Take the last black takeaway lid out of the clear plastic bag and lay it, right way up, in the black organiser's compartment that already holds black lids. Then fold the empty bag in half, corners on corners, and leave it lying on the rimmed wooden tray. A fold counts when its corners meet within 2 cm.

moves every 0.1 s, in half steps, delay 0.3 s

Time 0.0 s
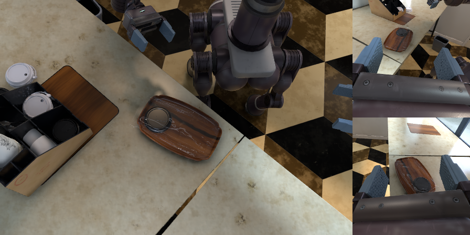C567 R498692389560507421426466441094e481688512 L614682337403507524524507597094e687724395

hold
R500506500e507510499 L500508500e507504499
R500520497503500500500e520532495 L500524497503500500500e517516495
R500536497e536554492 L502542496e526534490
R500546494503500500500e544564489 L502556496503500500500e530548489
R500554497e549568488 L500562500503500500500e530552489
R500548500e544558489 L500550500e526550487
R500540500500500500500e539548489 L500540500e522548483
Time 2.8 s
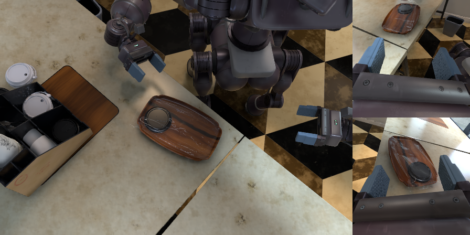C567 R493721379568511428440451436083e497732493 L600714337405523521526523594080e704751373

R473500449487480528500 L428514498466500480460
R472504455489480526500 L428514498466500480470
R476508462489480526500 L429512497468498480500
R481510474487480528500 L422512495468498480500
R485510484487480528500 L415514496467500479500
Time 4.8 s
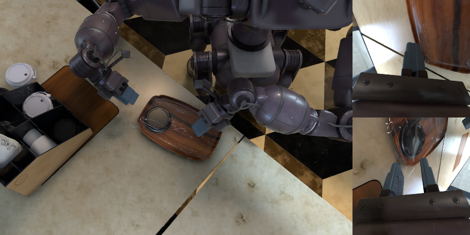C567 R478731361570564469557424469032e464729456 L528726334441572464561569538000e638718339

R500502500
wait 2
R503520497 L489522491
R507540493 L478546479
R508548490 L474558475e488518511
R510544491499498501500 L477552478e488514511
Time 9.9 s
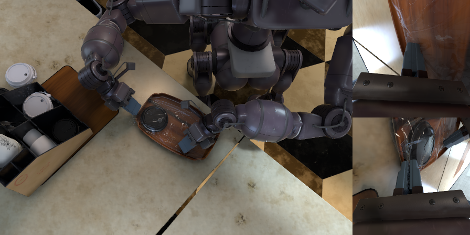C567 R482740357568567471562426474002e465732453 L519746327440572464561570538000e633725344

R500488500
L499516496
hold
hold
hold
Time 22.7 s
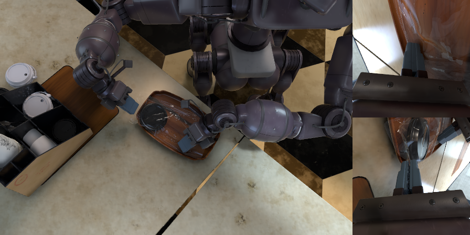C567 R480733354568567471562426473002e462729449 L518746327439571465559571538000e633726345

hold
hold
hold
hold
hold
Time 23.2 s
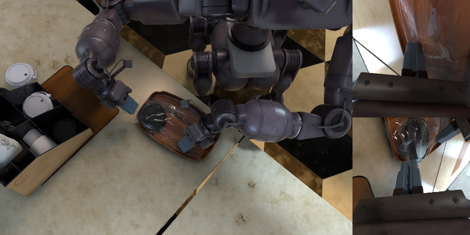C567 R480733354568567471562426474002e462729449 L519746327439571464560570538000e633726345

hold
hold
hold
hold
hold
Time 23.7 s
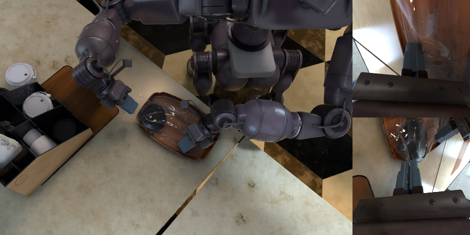C567 R480733354568567471562426474002e462729449 L519746327440571464561570537000e633725345

hold
hold
hold
hold
hold
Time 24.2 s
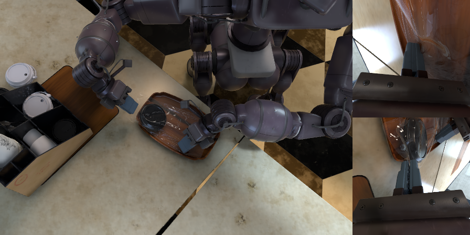C567 R480733354568567471562426474002e462729449 L519746327440571464561570537000e633725345

hold
hold
hold
hold
hold
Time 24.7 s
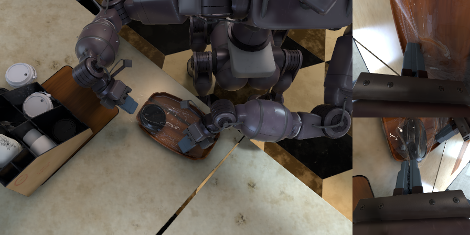C567 R480733354568567471562426474002e462729449 L519746327440571464561570537000e633725345

hold
hold
hold
hold
hold
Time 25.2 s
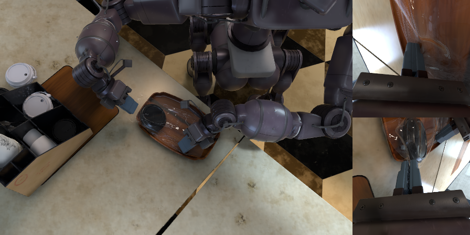C567 R480733354568567471562426474002e462729449 L519746327440571464561570537000e633725345

hold
hold
hold
hold
hold
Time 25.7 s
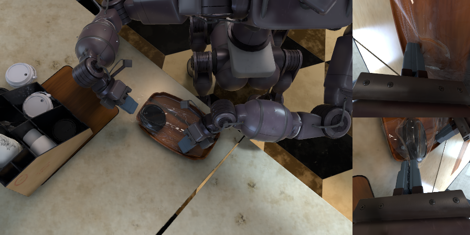C567 R480733354568567471562426474002e462729449 L519746327440571464561570537000e633725345

hold
hold
hold
hold
hold
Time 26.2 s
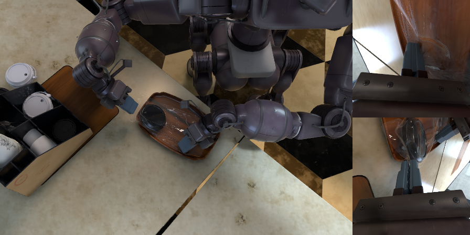C567 R480733354568567471562426474002e462729449 L519746327440571464561570537000e633725345

hold
hold
hold
hold
hold
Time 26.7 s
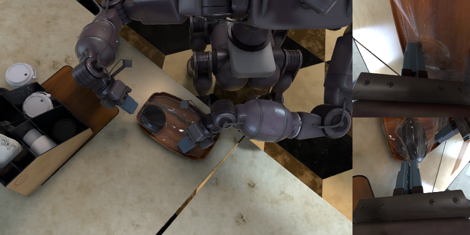C567 R480733354568567471562426474002e462729449 L519746327440571464561570537000e633725344

hold
hold
hold
hold
hold
hold
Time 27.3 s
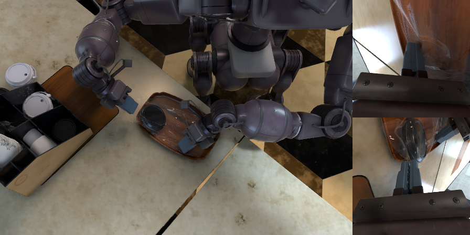C567 R480733354568567471562426474002e462729449 L519746327440571464561570537000e633725344

hold
hold
hold
hold
hold
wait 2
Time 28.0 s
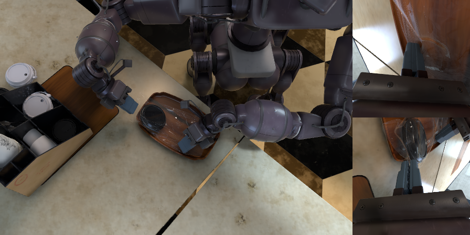C567 R480733354568567471562426474002e462729449 L519746327440571464561570537000e633725344

hold
hold
hold
hold
hold
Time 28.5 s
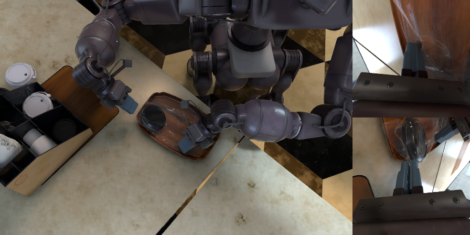C567 R480733354568567471562426474002e462729449 L519746327440571464561570537000e633725344

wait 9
L510490499501500499500
L524466503501504499500e523484484
L552452510500514503500e558484474
R501498501 L581460518500524506500e592494476
R511500503 L595470519501526507500e610502481
R521498505 L595470519498526507500e610498487
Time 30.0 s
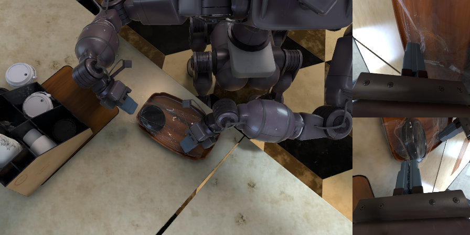C567 R480733354568567471562426474002e462729449 L521743327440571465561570537000e635724343

R529494506 L595470521498528507500e609492492
R540484502 L597470520500528506500e612488498
R560458489500502497500e489486488 L598470519500528506500e612484504
R580426475499504496500 L597470520498528507500e611480509
R602396464497506494500 L597470520500526508500e611476515
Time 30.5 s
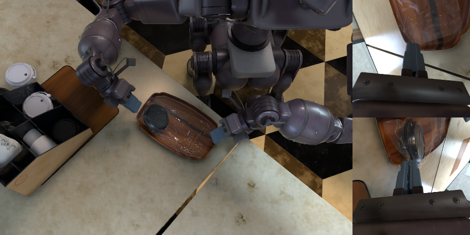C567 R484731355568567471562426474002e462729450 L547732332428566480564575519000e668722338

R612372457496508490500 L590474518500524506500
R607344454495506488500 L557482513500516503500
R595324456494504487500e459402375 L521494505
R578338461494502487500e471394388 L501502501501502501500
R545406478496502490500 L500502500
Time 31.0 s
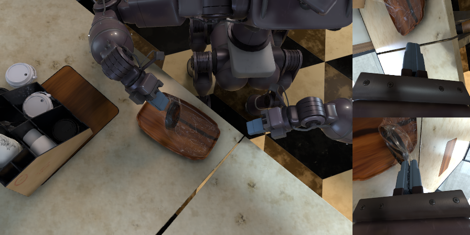C567 R506709348569564466558424472002e455721437 L570724336422562496562578504000e691717341

R515470492
hold
hold
hold
hold
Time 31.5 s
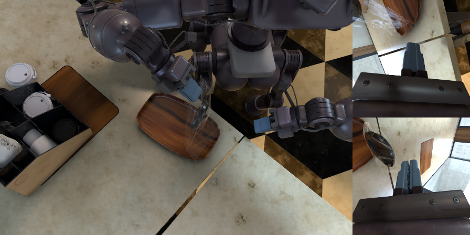C567 R522678340572558462551418473002e449703415 L573724337421561498561579502000e694716342

R496502498 L500502500
L500502500
hold
hold
hold
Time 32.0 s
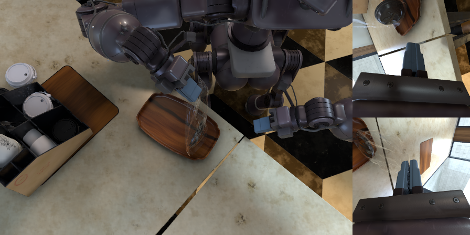C567 R522678340573557462551418473002e449703415 L573724337421561498561579502000e694716342

hold
hold
hold
hold
hold
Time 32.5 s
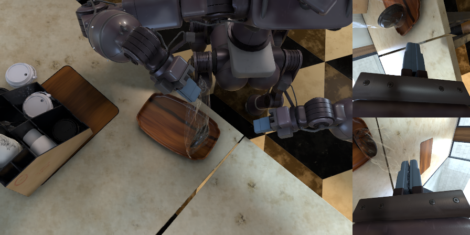C567 R522678340573557462551418473002e449703415 L573724337421561498561579502000e694716342

hold
hold
hold
hold
hold
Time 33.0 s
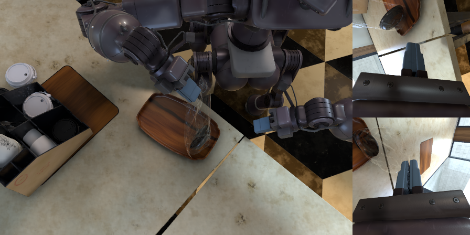C567 R522678340573557462551418473002e449703415 L573724337421561498561579502000e694716342

hold
R483512508501500504500
R465524518504500507500
R455528525504500507500
R455524525503500506500
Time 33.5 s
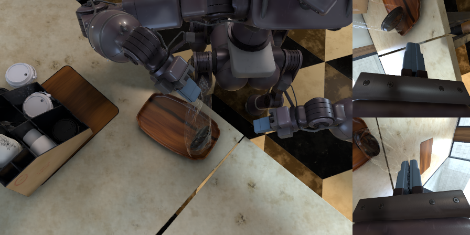C567 R522679340573557462551418473002e449703415 L573724337421561498561579502000e694716342

R453520526503502506500
R449514527
R448512529503502503500
R449514530
R449514530503502503500e510520537
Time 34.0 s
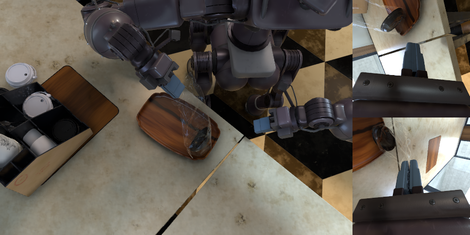C567 R509685347569563463555422471002e451713426 L573724337421561498561579502000e694716342

R452512527e508514536
R471506516
R488502505
hold
R500500500
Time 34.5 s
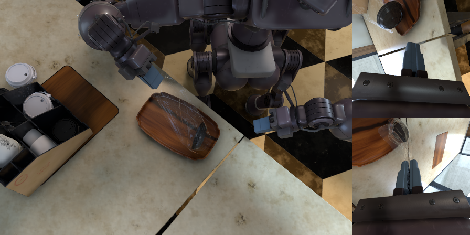C567 R496689355567564463556423469002e454718434 L573724337421561498561579502000e694716342

hold
hold
R503500500
R504498499
hold
hold
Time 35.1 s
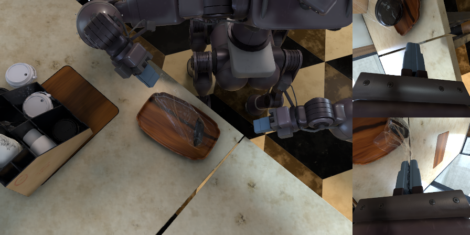C567 R496689355567564464556423469002e454718434 L573724337421561498561579502000e694716342

hold
hold
R484506506500498500500
R467512511
R458516514499498499500
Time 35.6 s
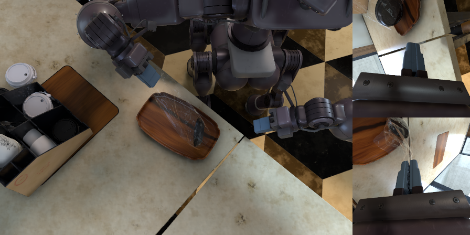C567 R496688355567564464556423469002e453718434 L573724337421561498561579502000e694716342

R457514512499496499500
R457512512499496499500
R458512514499496499500
R460516512e506508519
R463516510499498499500e503496524
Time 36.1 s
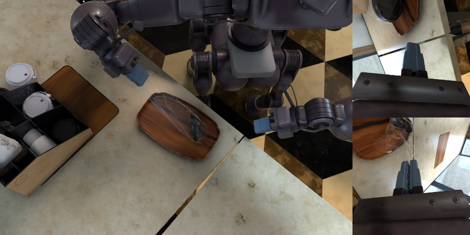C567 R487692358569563465556422471002e455721437 L573724337421561498561579502000e694716342

R477508507e500492521
R493502504
hold
hold
hold
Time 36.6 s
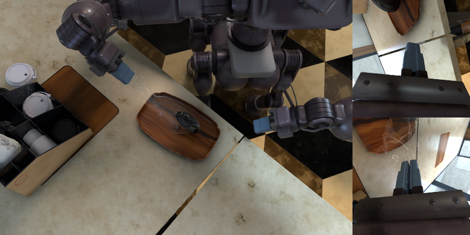C567 R479695361571562466556421473002e456722442 L573724337421561498561579502000e694716342

hold
hold
L472510517500486500500
L444520537499470501500
L433524548498464504500
R500500500 L436522545498462504500
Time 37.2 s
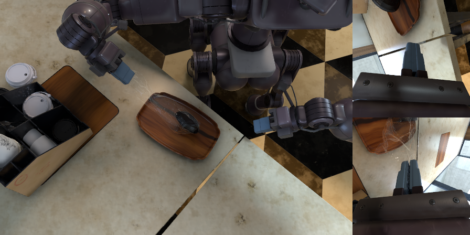C567 R479695361571562466556421473002e456722442 L572724337421561497561579503000e694716342

L437520544498462504500e402564517
L436520542498462504500e397556521
L437520541497462503500e394552529
L437520538497464503500e395546533
L437518523498472504500e409528528
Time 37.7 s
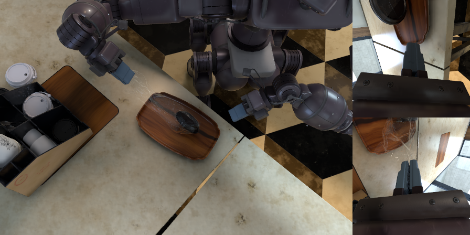C567 R479695361571562466556421473002e456722442 L555730349425559470554581523000e673732344

L438516503498480504500e427514521
L440514482499490501500e444500510
R499500499 L443510470e459490502
R492506488500498500500 L455508465e472486499
R485510481500496497500 L465506467500500500500e479488498
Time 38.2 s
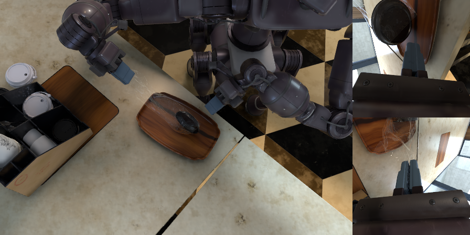C567 R479695360571562466556421473002e456722442 L538735354434556450544583535000e647741351

R483512478500494497500 L472504472e485490498
R481512476499496499500 L477504475e487492498
R483512478499496499500 L481502476e489492497
R483514478499496499500 L481504476e489492497
R481514476499496499500 L480504475
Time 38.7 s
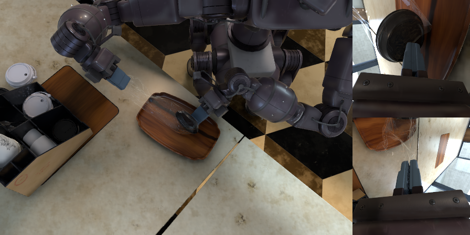C567 R476697357573561468555421475002e456722439 L527736346434556450544583535000e639739351

R481512479499496499500 L481502476
R488508487 L488500487
hold
hold
hold
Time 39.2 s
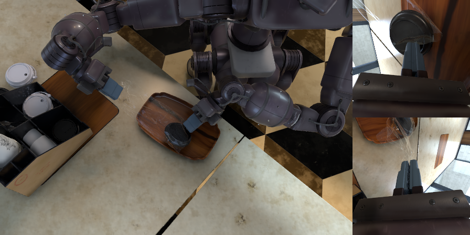C567 R471700351575559470555419478002e455721434 L522737340434556450544583535000e636736350

R500500500
hold
hold
hold
hold
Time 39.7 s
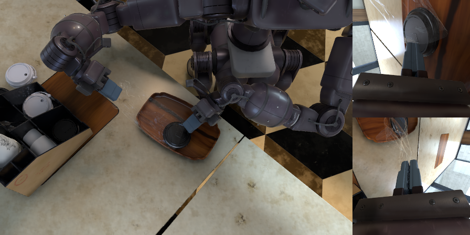C567 R471700351575559470555419478002e455721434 L522737340434556450544583535000e636736350

hold
hold
R482498513
R465496527500502500500
R456496535e498484534
R457498533500502500500e495470542
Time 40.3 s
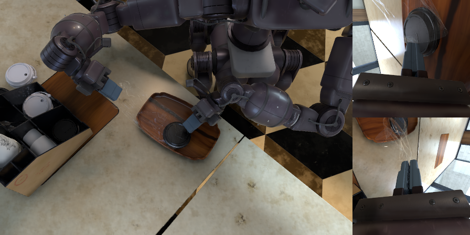C567 R471700351575559470555419478002e455721434 L522737340434556450544583535000e636736350

R458496531500504500500e497476532
R459496529
R474498519
hold
hold
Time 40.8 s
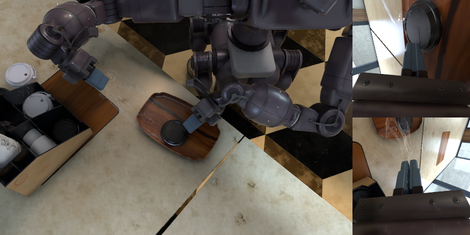C567 R460699359574559468554419477002e455717442 L522737340434556450544583535000e636736350

hold
hold
hold
hold
hold
